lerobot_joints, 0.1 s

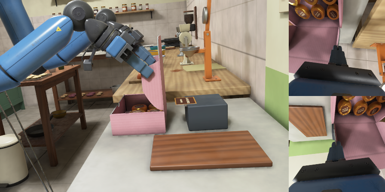R joints -13 2 120 -6 -77 6, 565 -122 182, 70 7 -71, -10 99 0, 3. L joints -8 7 114 10 -77 -13, 597 106 183, 66 -26 -71, 38 93 1, 3. Torso joints 741. Base. Camera 527 -826 293, 3 97 -25, 99 -6 -9
{"right_j1.pos": -13.4, "right_j2.pos": 1.8, "right_j3.pos": 120.2, "right_j4.pos": -5.5, "right_j5.pos": -77.5, "right_j6.pos": 6.4, "right_grip.pos": 3, "left_j1.pos": -7.9, "left_j2.pos": 7.3, "left_j3.pos": 113.6, "left_j4.pos": 10.0, "left_j5.pos": -76.9, "left_j6.pos": -12.7, "left_grip.pos": 3, "t1.pos": 740.7, "forward.pos": 0.0, "left.pos": 0.0, "turn_left.pos": 0.0}

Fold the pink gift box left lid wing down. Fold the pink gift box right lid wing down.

{"right_j1.pos": -20.6, "right_j2.pos": 1.6, "right_j3.pos": 118.9, "right_j4.pos": -19.3, "right_j5.pos": -77.3, "right_j6.pos": 23.0, "right_grip.pos": 3, "left_j1.pos": -14.1, "left_j2.pos": 4.7, "left_j3.pos": 115.3, "left_j4.pos": -2.6, "left_j5.pos": -73.0, "left_j6.pos": 3.1, "left_grip.pos": 4, "t1.pos": 740.6, "forward.pos": 0.0, "left.pos": 0.1, "turn_left.pos": 0.0}
